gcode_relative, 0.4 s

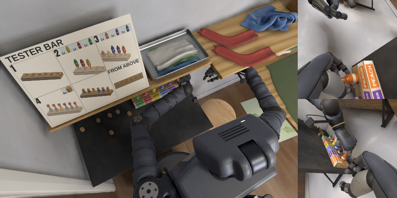R 469 -386 73, 16 50 -85, 52 69 50, 10, tips 15 29 124, 15 65 125, 6 43 74, -10 40 66, -21 39 60. L 563 -238 57, 59 18 -79, -34 94 -4, 12, tips 15 -28 125, 15 -66 126, 6 -45 63, -10 -43 56, -22 -42 51. Base. Camera 98 219 1085, 38 -20 -90, -47 -88 0

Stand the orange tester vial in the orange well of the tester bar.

T2 G91 G1 X0.0 Y0.0 Z0.0 A0.0 B0.0 C0.0 S22.9
T2 M100 (thumb) 0.0 7.1 0.1
T2 M100 (index) -0.1 -6.7 0.2
T2 M100 (middle) 0.1 1.2 6.3
T2 M100 (ring) 1.2 3.3 3.3
T2 M100 (little) 0.6 2.0 4.9
